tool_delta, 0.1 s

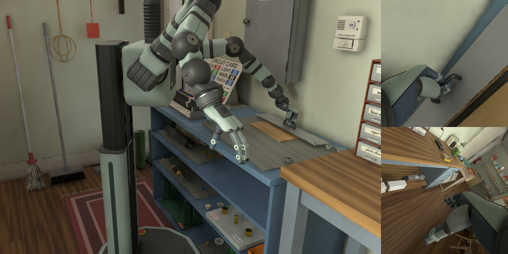R 94 319 724, 0 100 0, 71 0 -71, 81, tips 13 -10 103, 18 89 104, 3 90 105, -11 90 102. L 498 532 1539, 0 100 0, -93 0 -36, 0, tips 12 -39 103, 17 -43 106, 4 -41 102, -10 -37 101. Base. Camera 566, 0 33 94, 100 -1 0

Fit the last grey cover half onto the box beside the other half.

R500500500 L500500488500500500500t506469479i498526485m500505497r501503498 B500500500
